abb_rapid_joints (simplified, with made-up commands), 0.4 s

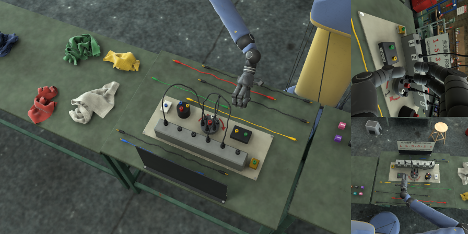R joints 37 73 -88 130 28 -43 78, 645 -314 1028, 84 17 -51, 54 -21 82, 18, tips 0 -21 159, 15 19 160, -15 19 160. Torso joints 930. Base. Camera 1499 -17 2623, -36 -31 -88, -50 86 -9
MoveAbsJ [37.1,72.8,-88.5,130.0,28.0,-43.3,78.2], v10, fine, tool0;
g_MoveTo 17.6;
Set_thumb [0.0,-20.6,158.5];
Set_index [15.2,19.4,160.4];
Set_middle [-15.2,19.5,159.9];
Set_torso [930.5];
Set_base [0.0,0.0,0.0];

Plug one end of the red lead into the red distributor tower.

MoveAbsJ [44.1,75.7,-88.9,134.7,2.6,-49.8,62.8], v150, fine, tool0;
g_MoveTo 17.4;
Set_thumb [0.0,-20.7,158.6];
Set_index [15.2,19.7,160.4];
Set_middle [-15.2,20.1,160.0];
Set_torso [929.1];
